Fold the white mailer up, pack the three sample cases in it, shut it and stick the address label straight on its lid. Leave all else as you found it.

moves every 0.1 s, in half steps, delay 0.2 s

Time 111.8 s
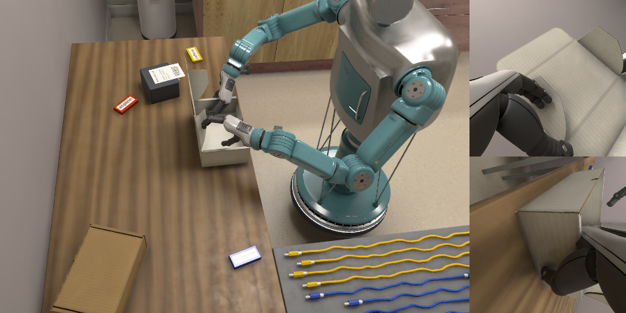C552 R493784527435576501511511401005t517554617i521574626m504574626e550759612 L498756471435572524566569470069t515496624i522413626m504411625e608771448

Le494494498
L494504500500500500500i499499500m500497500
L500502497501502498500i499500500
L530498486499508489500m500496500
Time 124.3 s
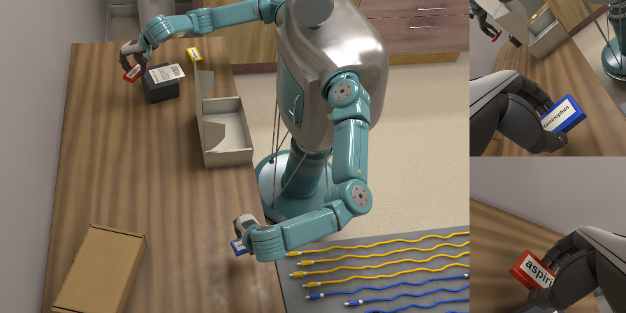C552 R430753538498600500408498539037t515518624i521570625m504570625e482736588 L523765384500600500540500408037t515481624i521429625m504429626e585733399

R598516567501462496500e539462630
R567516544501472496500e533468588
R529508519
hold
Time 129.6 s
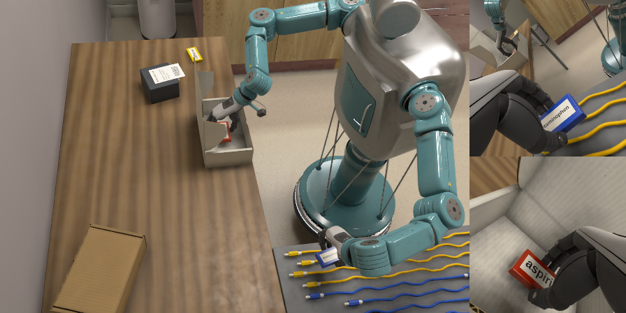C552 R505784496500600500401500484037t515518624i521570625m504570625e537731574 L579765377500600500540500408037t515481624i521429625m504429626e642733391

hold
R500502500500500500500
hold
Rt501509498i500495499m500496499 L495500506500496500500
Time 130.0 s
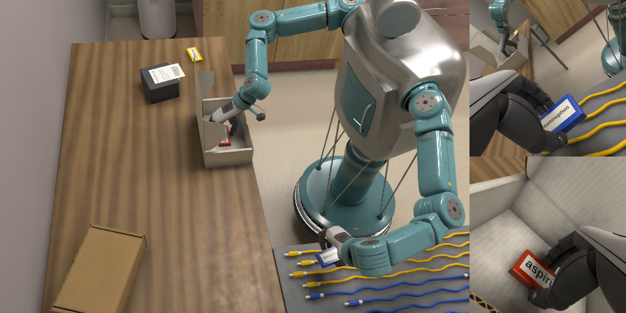C552 R505786496500600500401500483037t515518624i521570625m504570625e537732574 L579765377500600500540500408037t515481624i521429625m504429626e642733391

Rt500503500i500498500m500499500 L471496541503480503500
R500500500t500499500i500501500m500501500 L442490577503462505500
Rt500499500i500502500m500502500 L430488595505454507500
R500498500t500499500i500502500m500502500 L427488601506452508500
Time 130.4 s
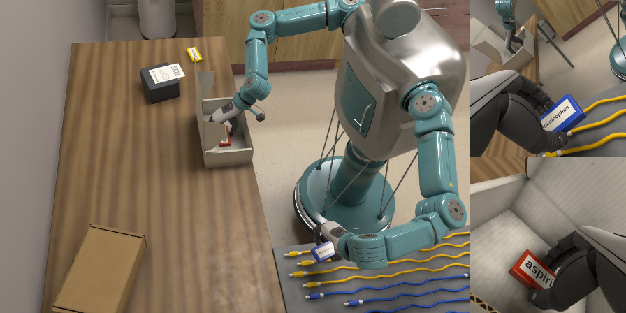C552 R505786496500600500401500483039t515517624i521571625m504571625e537732574 L573764385498600501553502415037t515481624i521429625m504429626e645735391

Rt500498500i500502500m500503500 L427488601506452508500t500488498i499508498m501504499
R500492500t500495500i500507500m500507500 L427488601506452508500
R502468501t500490500i500512500m500513500 L426488600506452508500
R506438502t500486500i500516500m500516500 L426486600505452510500
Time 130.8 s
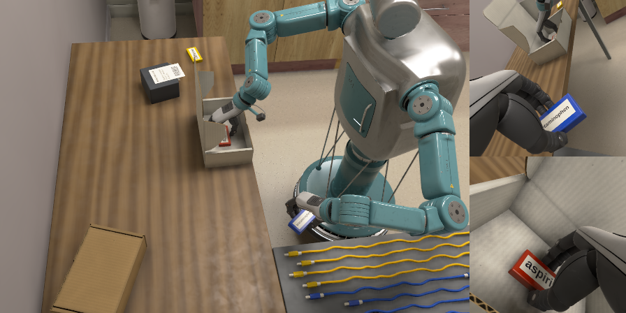C552 R505785496500600500401500483045t515515624i521574625m504575625e537732574 L558762407493600503579507439037t515481624i521429625m505429626e645738392

R515406504t500485500i500517500m500517500e492452506 L427486601505454510500
R524392512t500491500e491442513 L427486601505454510500
R540412539500498500500 L426488600504452508500
R554446572501494498500 L431488594505454507500
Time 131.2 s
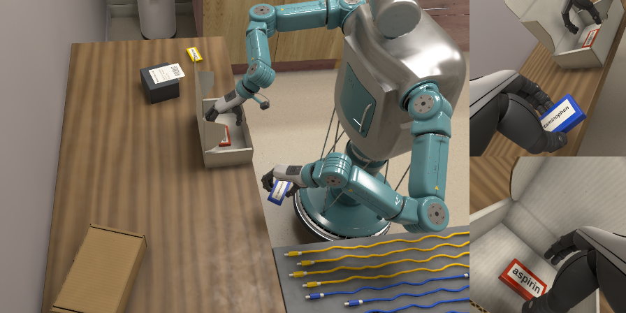C552 R508767497500600500401499483079t515499624i521594626m504594626e535722576 L542759429487599503594513470037t515481624i521429625m505429626e632744397

R550472592501494498500 L457490560503472505500
R540486602501494498500 L486494522
R522496616501492498500e527494625
R501498632501492498500e546492641
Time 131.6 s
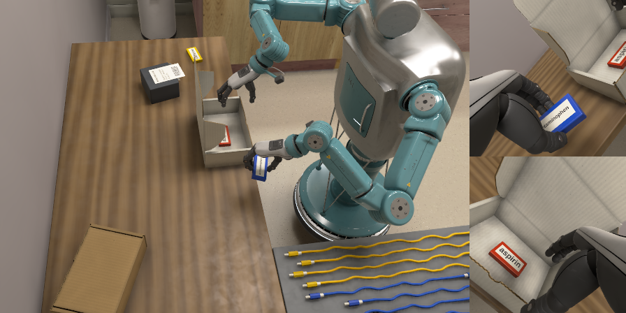C552 R519759515500600500402500479082t515498624i521595625m504595625e537720594 L532757442483599501598517491037t515481624i521429625m505429626e618748404

R486500637501494498500e563494642
R477502630501494498500e574494629
R465504622501492498500e581492611
R454504619500492500500
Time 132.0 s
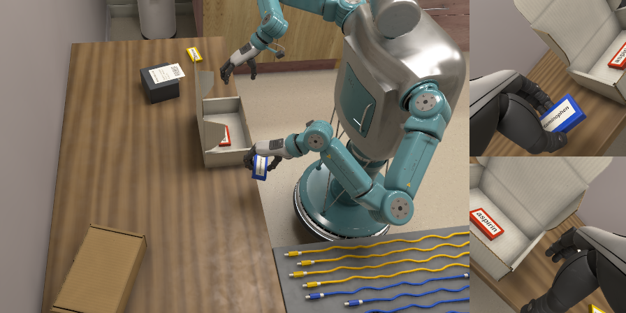C552 R517759544500600500404500474082t515498624i521595625m504595625e550718623 L533757442483598501598517491037t515481624i521429625m505429626e619748404

R441508613500494500500
R428510604500494500500
R417512598500494500500
R413514597500494500500
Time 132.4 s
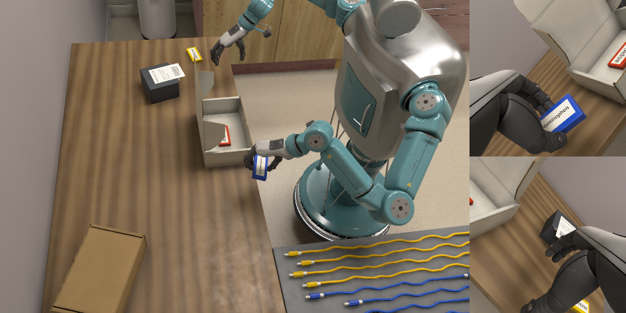C552 R507760566500600500405500469082t515498624i521595625m504595625e563717637 L533757442483598501598517491037t515481624i521429625m505429626e619748404

R411514595502492501500 Lt502488498
R410514594502492501500
R408512593502492501500
R415512588502494501500
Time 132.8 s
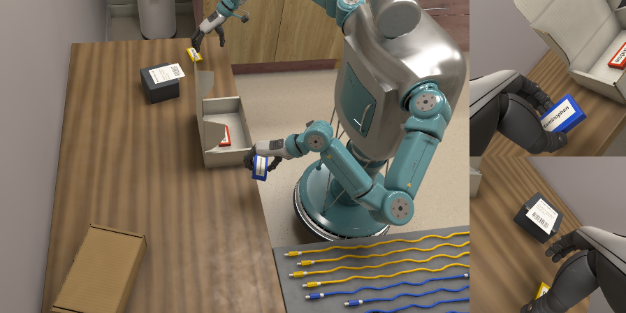C552 R486763589501600500407500463082t515498624i521595625m504595625e567718640 L533757442483598501598517491037t515481624i521429625m505429626e619748404

R448510555502496501500e482500484
hold
R499498502
hold
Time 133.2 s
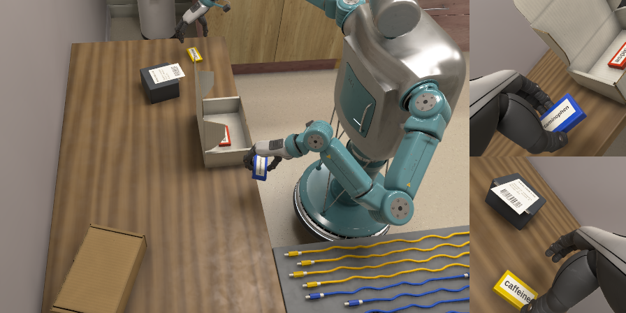C552 R474765601500600499408500460082t515498624i521595625m504595625e563718637 L532757442483598501598517491037t516481624i521429625m505429626e619748404

R500508500t501502500i500497500m500497500
R502544504t501508500i500492500m500492500
R502582510t500511500i500488500m500488500
R502588507t500511500i500488500m500488500
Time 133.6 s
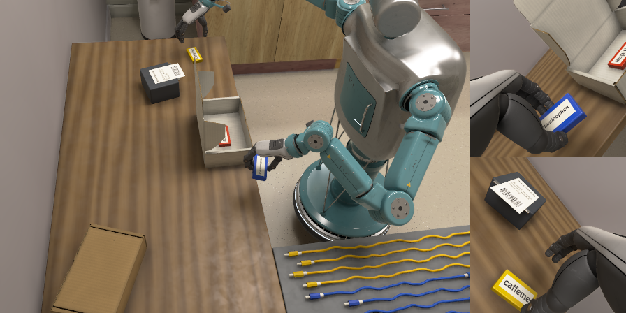C552 R474769602500600500408500460076t515501625i521592625m504593625e563719637 L533757442483598501598517491037t516481624i521429625m505429626e619748404

R502574501t500511500i500488500m500488500
R500552500t500510500i500488500m500488500
R500532500t500510500i500488500m500488500
R500516500t500510500i500495500m500493500
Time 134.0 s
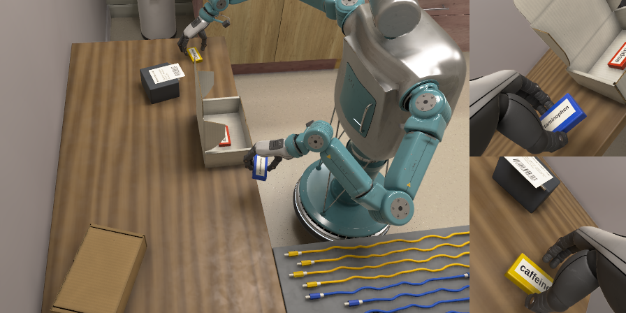C552 R474784603500600500408500460051t515512625i521579625m504579625e563723637 L533757442483598501598517491037t516481624i521429625m505429626e619748404

Rt500509500i500495500m500495500
Rt500501499i500498499m500499499
Rt500505499i500494499m500497499
Rt501509498i499492498m500496498
Rt501511498
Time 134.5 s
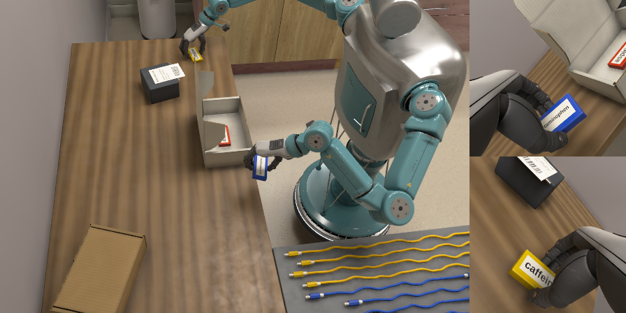C552 R474786603500600500408500460038t515518624i521571625m504571625e563724636 L533757442483598501598517491037t516481624i521429625m505429626e619748404

Rt501513498i499492499m500495499
hold
hold
R500476500i500492498 L492502553501494496500
R500450500 L483504606501488493500
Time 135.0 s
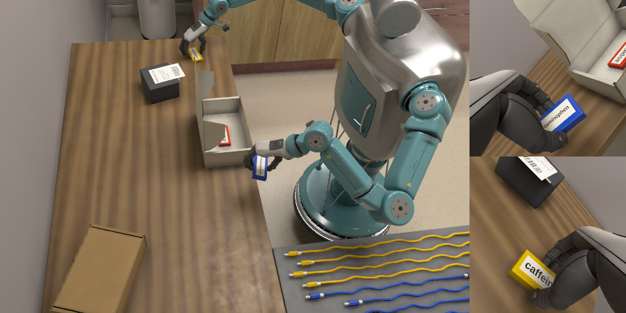C552 R474786603500600500408500460037t515518624i521570626m504571625e563724636 L533757442483598501598517491037t516481624i521429625m505429626e619748404

R500426500 L481502631499486492500
R506414492 L481502631501486490500
R523420470497498503500 L477504630501486490500
R543440450498498506500 L469504629499486492500e415484601
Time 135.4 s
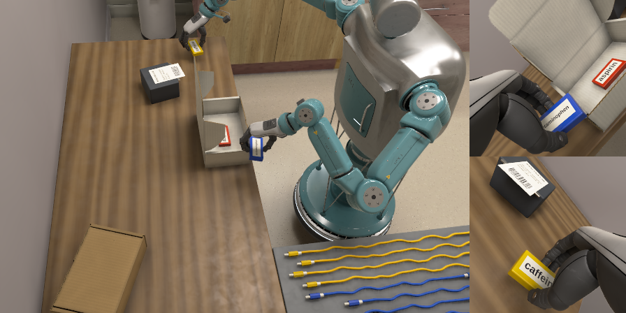C552 R475772602500600500408500460037t515518624i521570625m504571625e564720638 L529758467489599501599511500037t516481624i521429625m505429626e600750419

R561462428496500507500 L454504610499486492500e426458581
R574476413496500507500 L437508583502486491500e437438565
R579484407496498507500 L412510554502486491500e449442567
R578486408495498506500 L401512534501488493500
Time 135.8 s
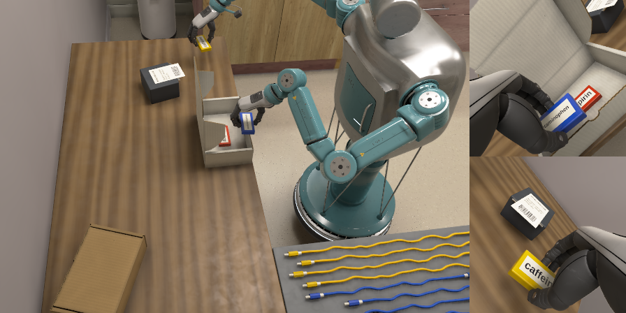C552 R487762587494600498409494460037t515518624i521570625m504571625e569717642 L520760491496600500599504511037t516481624i521429625m505429626e583742438

R578488408494498508500 L433508517
R578486408495498509500e491498495 L476504503t500488498
R579484407495498509500e477498483 L495500496502500501500
R571486413495498506500
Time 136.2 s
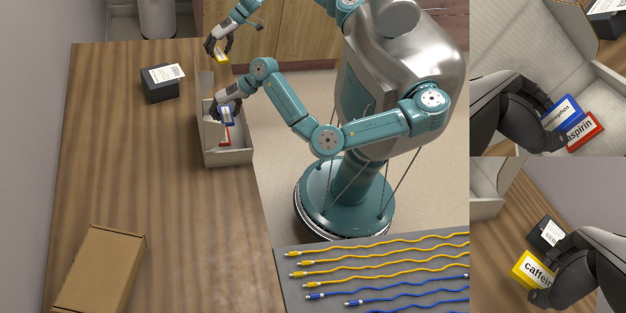C552 R501760570488599495410488459037t515518624i521570625m504571625e571717643 L506761496500600499599500517037t516481624i521429625m505429626e578736449

R543494450496500502500
R514498483
hold
R500500500
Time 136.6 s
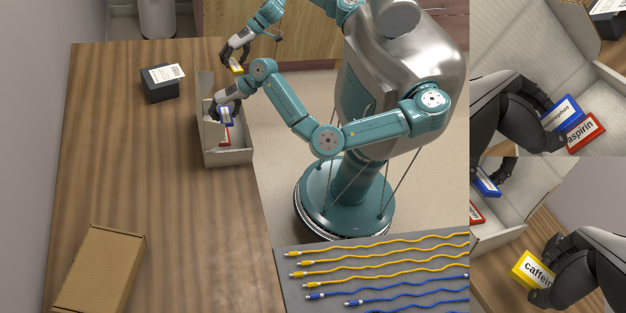C552 R513757555484598493410483459037t515518624i521570625m504571625e566718639 L506761496500600500599500517037t515481624i521429625m505429626e578736449

L500506500
L498534499
L497566497
L497582497
L497580497
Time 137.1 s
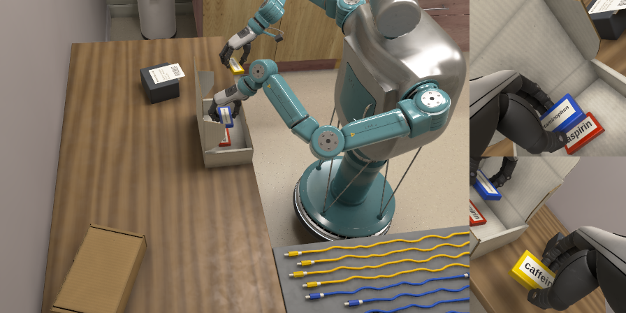C552 R513757555485599493410483459037t515518624i521570625m504571625e565718639 L506764496500600500599500517037t515481624i521429625m505429626e578738449

L498560499
L500538500
L500518500
L500506500
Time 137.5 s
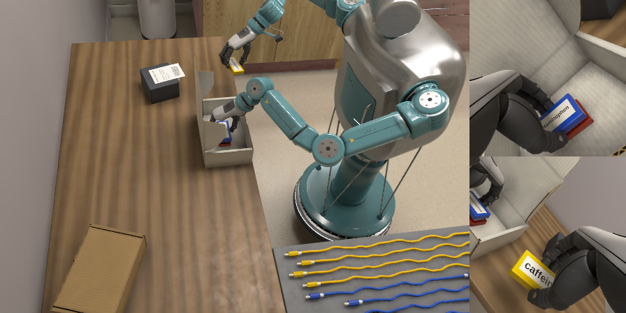C552 R513757555485599493410483459037t515518624i521570625m504571625e565718639 L505780495500600500599500517037t515481624i521429625m505429626e581746449

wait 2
Lt500494499i500504499m500502499
L501502498t501500500i500500501m500500501
Lt500501500i500499500m500499500
L500500500t500501500i500498500m500498500
Lt500502500i500498499m500497499
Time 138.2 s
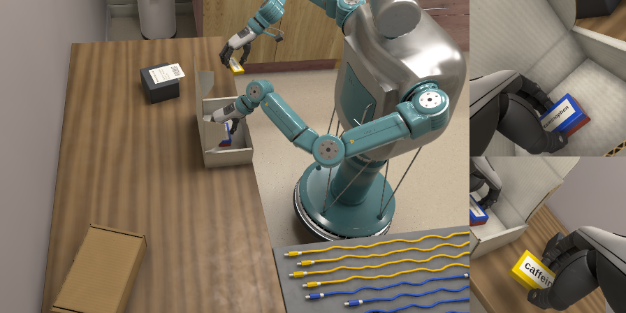C552 R513757555485599493410483459037t515518624i521570625m504571625e565718639 L505782495500600500599500517039t515482624i521429626m505428626e582747449

L500492500t500503500i500497500m500497500
L503468500t500508500i500491500m500490500e492482494
L507440501t500512500i500486500m500486500e489470491
Rt500512498 L520416501t500516500i500482500m500482500e489464488
L537404500503500500500t500518500i500482500m500482500e493468481
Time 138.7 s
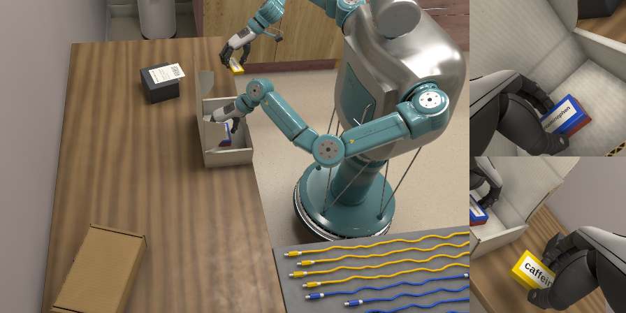C552 R513757555485599493410483459037t515518624i521570625m504571625e565718639 L506778495500600500599500517051t515488624i521422625m505421626e581743448

L564426486517498501500t500518499i500482500m500482500e514496449
R502500491 L584458469531496503500i500487499m500487500e541526417
R513500445503506497500 L583482439537496505500e565544398
R523502396504512493500 L567494412539498504500e585548394
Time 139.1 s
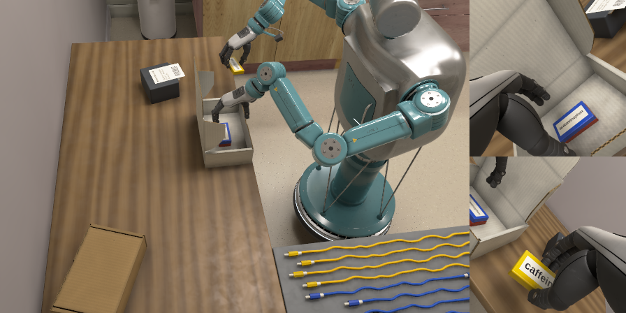C552 R513757555485599492410483459037t515518624i521570625m504571625e565718639 L514762495499600505598500517091t515507624i521402625m505401626e581740442

R526504373504514493500 L544502383540498502500e605542395
R528502371504514493500 L526504367539498504500e613532404
R523502370502514491500 L499508378537498505500
R515506368502514491500e445502346 L467514396539496504500
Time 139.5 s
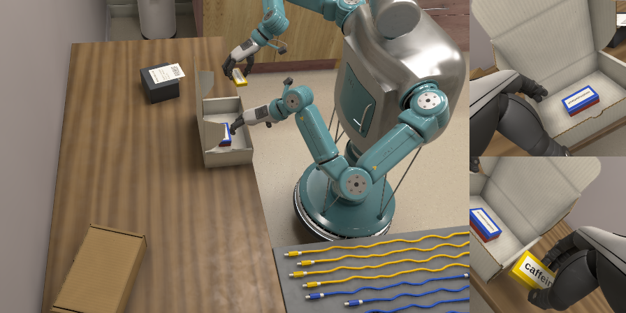C552 R517758537489599495407488465037t515518624i521570625m504571625e549721622 L528759478495594533598499519096t515512623i521394624m505394626e599750420

R495508383502512491500 L433518415540496505500
R470508399502512491500 L419520431536496507500
R439510414502512491500 L443516462520498504500
R420512430502512494500 L478508489507498501500
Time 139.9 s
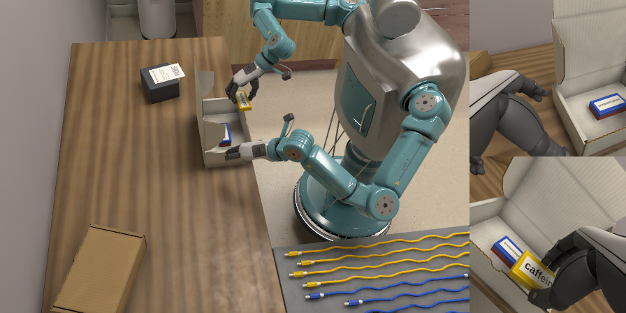C552 R519759510495600498403495475037t515518624i521570625m504571625e536721590 L521761455491580559598496520096t515512623i521394624m505394626e612753411

R444506461500508497500
R479502488
hold
hold
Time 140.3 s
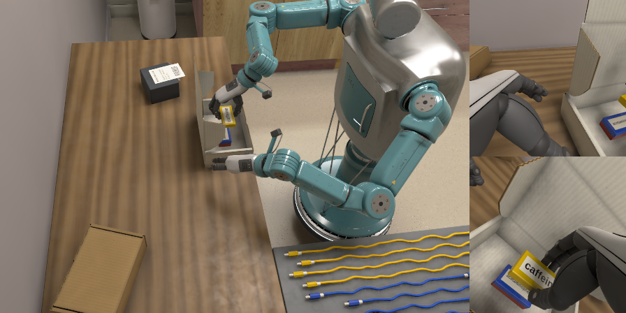C552 R506761495501600500401501484037t515518624i521570625m504571625e536722573 L514762451489574566598496521096t515512623i521394624m505394626e610754413

hold
R497526500e500506503
R496554502
R495564503
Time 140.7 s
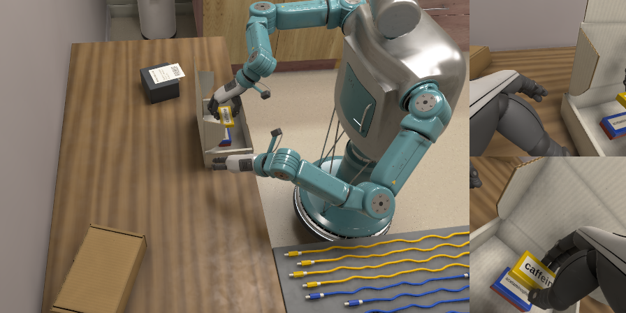C552 R506761496500600500401500483037t515518624i521570625m504571625e536722573 L514762451489574566598496521096t515512623i521394624m505394626e610754413

R496562502
R497550500
R499536502
R500518500
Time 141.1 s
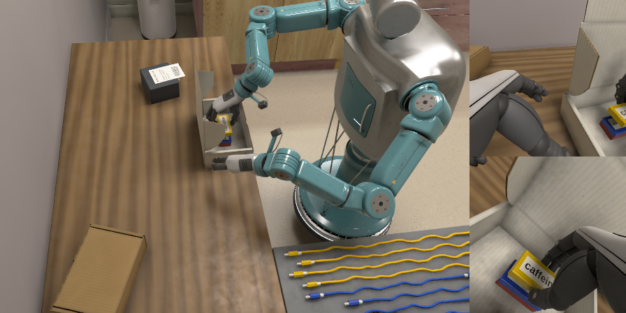C552 R505775496500600500401500483037t515518624i521570625m504571625e537729574 L514762451489574566598496521096t515512623i521394624m505394626e610754413

R500506500
hold
hold
Rt501509499i500495499m500497499
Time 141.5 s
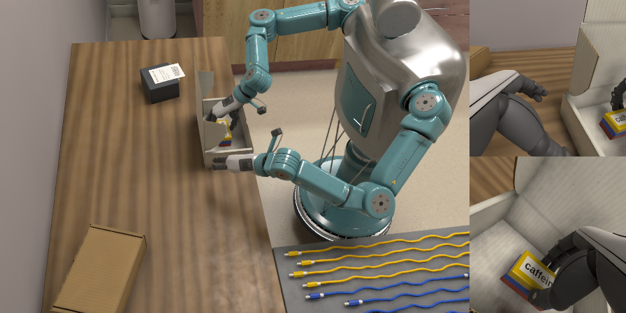C552 R505778496500600500401500483037t514518624i521570625m504570625e537730574 L514762451489574566598496521096t515512623i521394624m505394626e610754413

R500502500t500503500i500499500m500499500 L499500502
R500500500t500499500i500501500m500501500
Rt500499500i500501500m500502500
R500498500t500498500i500502500m500502500
R502492501t500498500i500503500m500503500
R504468501t500494500i500508500m500508500
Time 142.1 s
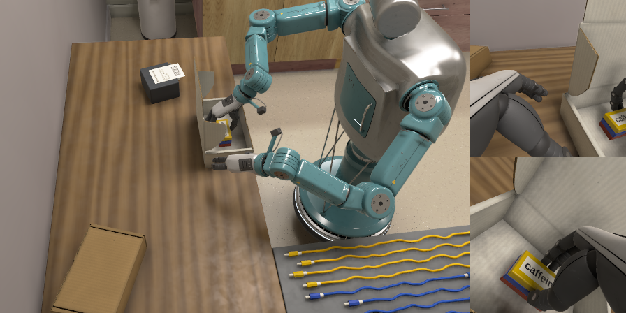C552 R505778496500600500401500483041t514516624i521572625m504572625e537730574 L514762451489574566598496521096t515512623i521394624m505394626e610754413

R507440504t501490500i500513500m500513500e493466505
R519424518497496503500t501488500i500515500m500514500e492460528
R529424540492488509500t501493500m500510500e495468559
R532446574483478517500e507490616
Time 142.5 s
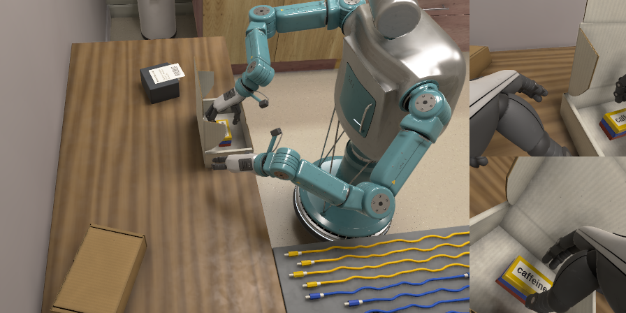C552 R507767498499600499402499482062t515507625i521584626m504584625e536725576 L514762451489574566598496521096t515512623i521394624m505394626e610754413

R530472604476470525500e528508665
R528486621474468528500e557514693
R527488625471466528500e591508698
R517490619471466528500e620494686 L500500500
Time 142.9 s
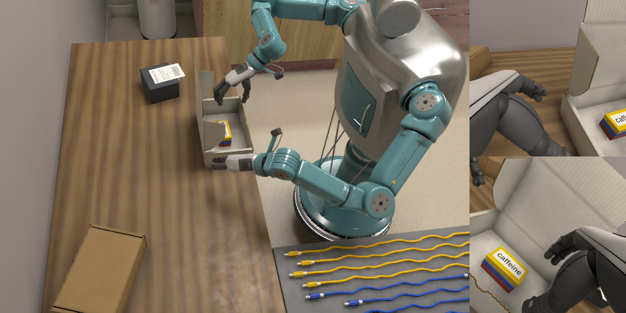C552 R513759514486598485407481467070t515504625i521589625m504589625e538724598 L514762451489574566598496521096t515512623i521394624m505394626e610754413

R500492608473464529500
R471496583473464529500
R445500558474466528500
R456504533483478517500
